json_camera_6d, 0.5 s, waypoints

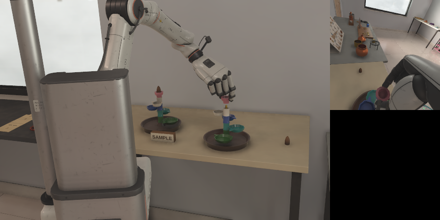R 252 -58 1530, 35 81 48, 56 24 -80, 20, tips 22 38 176, 22 94 178, 9 64 89, -14 61 79, -31 59 73. Camera 668, -6 -94 -32
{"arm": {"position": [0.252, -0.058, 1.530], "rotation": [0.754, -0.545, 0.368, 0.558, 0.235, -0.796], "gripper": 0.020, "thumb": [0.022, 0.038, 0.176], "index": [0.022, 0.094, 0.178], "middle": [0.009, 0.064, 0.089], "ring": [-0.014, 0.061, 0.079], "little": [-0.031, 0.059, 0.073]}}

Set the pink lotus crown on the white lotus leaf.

{"arm": {"position": [0.254, -0.041, 1.536], "rotation": [0.749, -0.554, 0.363, 0.558, 0.232, -0.797], "gripper": 0.004, "thumb": [0.023, 0.057, 0.172], "index": [0.024, 0.076, 0.173], "middle": [0.009, 0.064, 0.089], "ring": [-0.015, 0.061, 0.079], "little": [-0.030, 0.059, 0.073]}}
